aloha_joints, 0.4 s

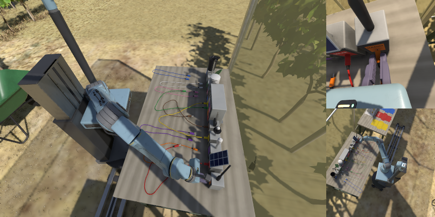R joints 58 63 23 74 57 16 75, 644 -474 53, 75 -13 -65, -16 -99 0, 10. Torso joints 520. Camera 492 -643 812, -4 63 -77, 100 0 -6
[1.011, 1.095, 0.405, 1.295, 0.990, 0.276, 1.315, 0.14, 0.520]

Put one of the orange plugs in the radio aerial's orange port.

[0.990, 1.105, 0.389, 1.266, 0.990, 0.280, 1.331, 0.01, 0.520]
